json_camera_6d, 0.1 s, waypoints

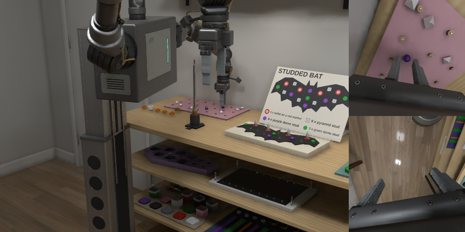R 102 -104 1113, 2 96 29, 38 -28 88, 110. L 268 -70 2407, 1 96 29, -37 27 -89, 26. Base. Camera 679, -2 -96 -29
{"right": {"position": [0.102, -0.104, 1.113], "rotation": [-0.924, -0.094, 0.371, 0.382, -0.278, 0.882], "gripper": 0.110}, "left": {"position": [0.268, -0.070, 2.407], "rotation": [0.928, 0.096, -0.361, -0.373, 0.275, -0.886], "gripper": 0.026}, "base": [0.000, 0.000, 0.000]}

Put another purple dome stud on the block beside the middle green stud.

{"right": {"position": [0.102, -0.104, 1.113], "rotation": [-0.924, -0.094, 0.371, 0.382, -0.277, 0.882], "gripper": 0.110}, "left": {"position": [0.269, -0.058, 2.411], "rotation": [0.928, 0.092, -0.362, -0.373, 0.282, -0.884], "gripper": 0.026}, "base": [0.000, 0.000, -0.001]}
